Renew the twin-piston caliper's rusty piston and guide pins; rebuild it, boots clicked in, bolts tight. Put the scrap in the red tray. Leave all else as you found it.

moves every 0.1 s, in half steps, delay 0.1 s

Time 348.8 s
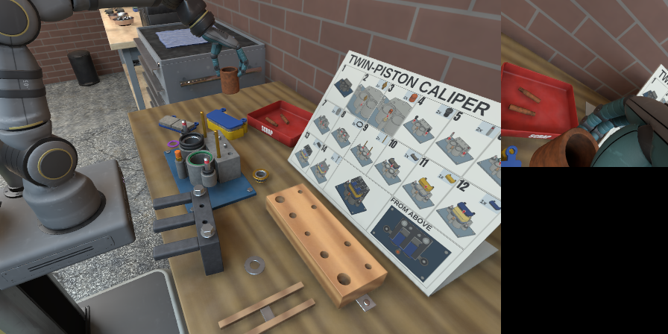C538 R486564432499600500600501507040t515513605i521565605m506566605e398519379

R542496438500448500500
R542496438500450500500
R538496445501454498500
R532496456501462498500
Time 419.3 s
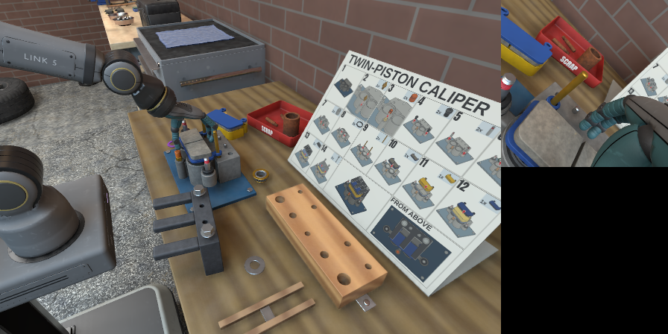C538 R465588391501600502590499543066t513499604i520578605m506579606e374518345

R503412499
R504400509500498500500
R508404524500496500500
R511426556500490500500
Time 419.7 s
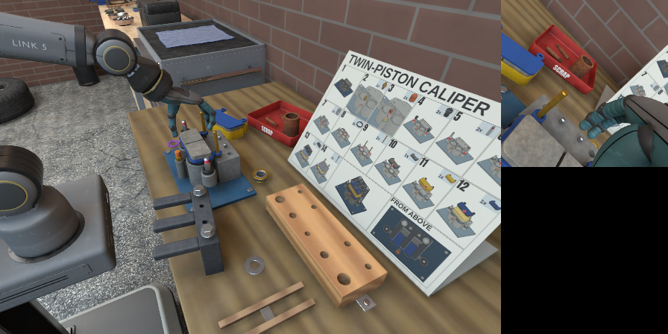C538 R465576391501600502590498543066t513500604i520578605m506579606e372519344

R520456592499486502500
R525484615497482501500
R527506625497480501500
R524524617498480499500
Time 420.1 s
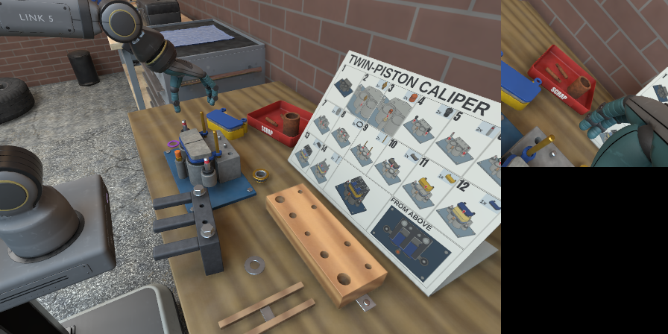C538 R468569404500600501587499549066t513500604i520578605m506579606e380517349

R520540603500482500500
R520558594500484500500
R521578597500484500500
R523594602500484500500
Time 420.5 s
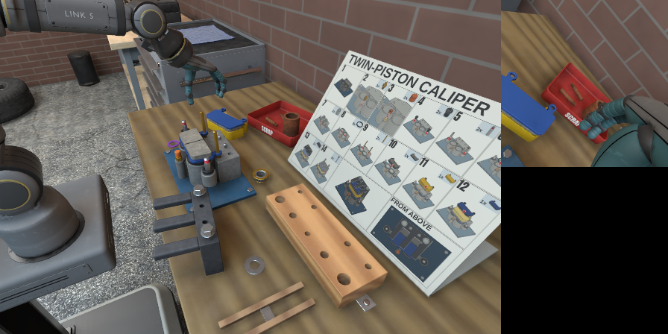C538 R471575420500600500582500557066t513500604i520578605m506579606e391518357

R523602607500484500500
R519596598500484500500
R515580578500486500500
R512556554
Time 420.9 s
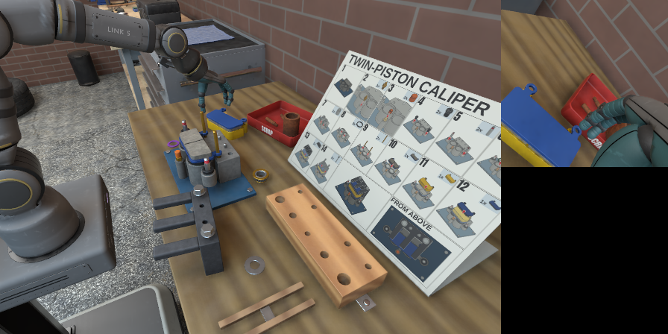C538 R474590436499600499577501564066t513500604i520579605m506579606e402521366

R507532531
R504514514
hold
hold
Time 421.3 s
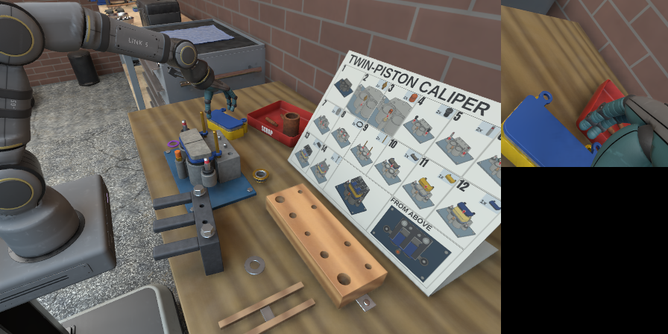C538 R475595441499600500575501566066t513500604i520579605m506579606e405523369

hold
R505514512500496500500
R508530523
R510548528500494500500
R508558520
